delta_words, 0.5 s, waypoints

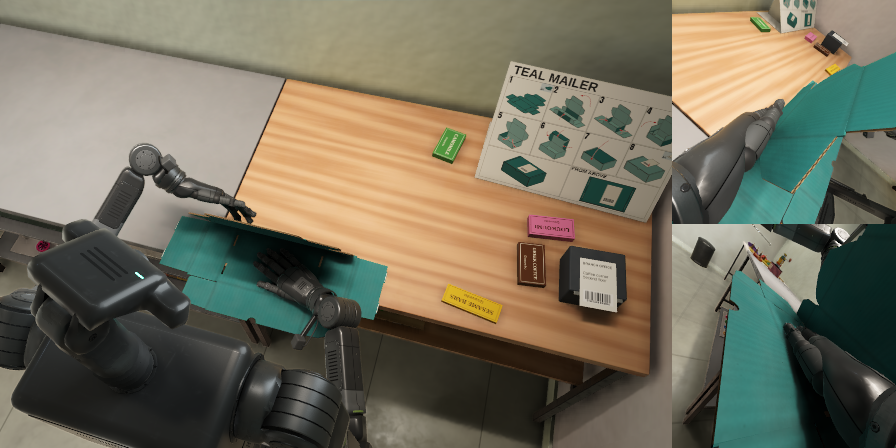R -165 1240 498, -26 92 30, -69 -39 61, 30, tips 55 104 74, 27 144 96, 4 154 101, -18 144 99, -40 123 85. L -307 1085 583, 24 57 -79, -81 -33 -49, 14, tips 56 -104 74, 25 -135 106, 4 -131 119, -14 -111 121, -40 -123 85. Base. Camera 1969, -3 88 48, 100 4 0

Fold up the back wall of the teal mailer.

R right 2 down 14 near 5 tipnear 3 tipright 3 close 14t500501500i501491509m501489512r500494506l500500500 L left 17 down 27 near 23 tipaway 17 cw 13 tipright 2t501500500i500500500m500500500r503509503l500500500 B500500500
